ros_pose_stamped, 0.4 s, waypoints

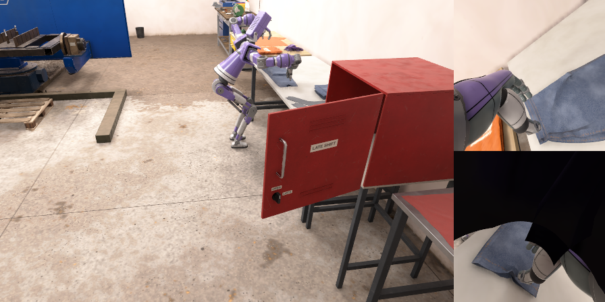R 383 -456 874, 0 2 -100, 0 100 2, 47, tips 15 16 124, 21 78 126, 4 78 126, -12 79 122. L 386 439 1052, -10 0 -99, -99 0 10, 52, tips 14 -13 124, 21 -80 126, 4 -80 125, -13 -80 122. Base. Camera -580 -3186 1742, 13 86 -50, 99 -14 0
right_pose: {position: {x: 0.3830, y: -0.4558, z: 0.8744}, orientation: {x: 0.001, y: 1.000, z: 0.011, w: 0.000}}
right_gripper: {position: 0.0475}
right_thumb: {thumb_x: 0.0150, thumb_y: 0.0156, thumb_z: 0.1244}
right_index: {index_x: 0.0212, index_y: 0.0779, index_z: 0.1256}
right_middle: {middle_x: 0.0040, middle_y: 0.0783, middle_z: 0.1258}
right_ring: {ring_x: -0.0125, ring_y: 0.0789, ring_z: 0.1218}
left_pose: {position: {x: 0.3862, y: 0.4385, z: 1.0516}, orientation: {x: 0.705, y: -0.707, z: -0.037, w: 0.037}}
left_gripper: {position: 0.0521}
left_thumb: {thumb_x: 0.0144, thumb_y: -0.0132, thumb_z: 0.1244}
left_index: {index_x: 0.0209, index_y: -0.0803, index_z: 0.1256}
left_middle: {middle_x: 0.0038, middle_y: -0.0803, middle_z: 0.1251}
left_ring: {ring_x: -0.0129, ring_y: -0.0805, ring_z: 0.1219}
base: {forward: 0.0000, left: 0.0000, turn_left: 0.000}

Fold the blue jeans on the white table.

right_pose: {position: {x: 0.3830, y: -0.4675, z: 0.8170}, orientation: {x: 0.002, y: 1.000, z: 0.005, w: 0.001}}
right_thumb: {thumb_x: 0.0143, thumb_y: 0.0154, thumb_z: 0.1244}
right_index: {index_x: 0.0214, index_y: 0.0785, index_z: 0.1256}
right_middle: {middle_x: 0.0040, middle_y: 0.0776, middle_z: 0.1258}
right_ring: {ring_x: -0.0125, ring_y: 0.0788, ring_z: 0.1218}
left_pose: {position: {x: 0.3863, y: 0.4386, z: 1.0515}, orientation: {x: 0.705, y: -0.707, z: -0.037, w: 0.037}}
left_gripper: {position: 0.0517}
left_thumb: {thumb_x: 0.0145, thumb_y: -0.0129, thumb_z: 0.1244}
left_index: {index_x: 0.0209, index_y: -0.0805, index_z: 0.1256}
left_middle: {middle_x: 0.0038, middle_y: -0.0803, middle_z: 0.1250}
left_ring: {ring_x: -0.0128, ring_y: -0.0804, ring_z: 0.1219}
